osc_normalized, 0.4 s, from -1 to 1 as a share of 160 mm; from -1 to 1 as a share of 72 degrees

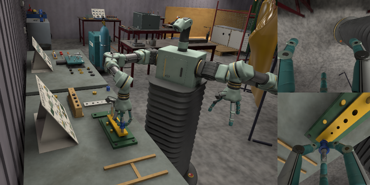R 558 -48 118, -1 -1 -100, -97 26 1, 24, tips 0 -19 146, 17 10 147, -18 10 146. L 290 404 228, 0 0 -100, 0 -100 0, 142, tips 0 82 147, 71 -41 147, -71 -41 147. Base. Camera 1349 572 753, -76 -51 -41, -58 81 7

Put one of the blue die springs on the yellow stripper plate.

[0.005, -0.006, -0.114, 0.000, 0.000, 0.000, 0.88, 0.000, -0.006, 0.006, 0.007, 0.005, 0.006, -0.006, 0.006, 0.006, 0.000, 0.000, 0.000, 0.000, 0.000, 0.000, -1.00, 0.000, 0.000, 0.000, 0.000, 0.000, 0.000, 0.000, 0.000, 0.000, 0.000, 0.000, 0.000]
